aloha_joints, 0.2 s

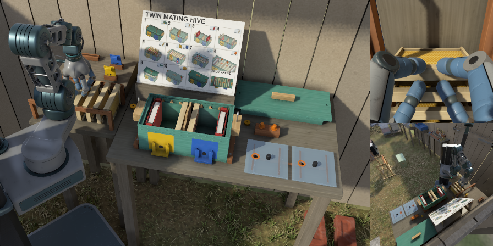R joints -42 1 -20 146 0 54 46, 331 240 125, 0 0 -100, 100 -8 0, 28, tips 0 -23 157, 23 0 157, 0 24 158, -24 0 157. Torso joints 575. Base. Camera -160 -1023 1223, 45 54 -70, 78 -62 2
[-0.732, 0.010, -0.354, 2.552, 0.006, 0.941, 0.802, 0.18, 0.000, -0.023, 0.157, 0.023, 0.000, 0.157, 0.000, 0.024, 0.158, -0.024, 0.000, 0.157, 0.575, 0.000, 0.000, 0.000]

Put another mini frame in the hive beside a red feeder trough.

[-0.733, 0.010, -0.381, 2.526, 0.006, 0.995, 0.802, 0.05, 0.000, -0.017, 0.155, 0.014, 0.000, 0.154, 0.000, 0.017, 0.154, -0.015, 0.000, 0.154, 0.575, 0.000, 0.000, 0.000]
